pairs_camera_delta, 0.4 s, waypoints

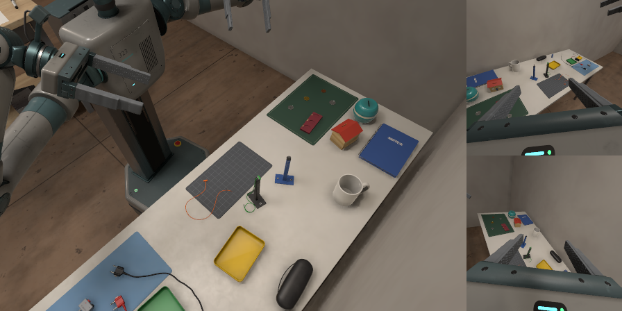R -196 -135 628, 91 25 33, 8 67 -74, 110. L 57 -445 1032, 10 99 -10, -95 7 -29, 128. Camera 988, -4 -56 -83

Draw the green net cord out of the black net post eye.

R: position x=+68 y=+64 z=+77 rotation rx=+3.2 ry=-7.1 rz=-4.8 grip=-24 | L: position x=+0 y=+0 z=+0
